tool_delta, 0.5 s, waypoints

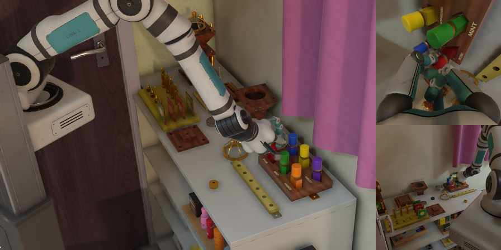R 166 1028 1414, 48 70 53, -85 22 48, 20, tips 0 -15 145, -22 7 87, -9 -14 111, -12 18 150, -39 -13 146. Base. Camera 1115, -4 55 83, 100 8 0

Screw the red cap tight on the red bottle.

R499504500534512534485t500512493i501499506m498498493r510482490l500500500
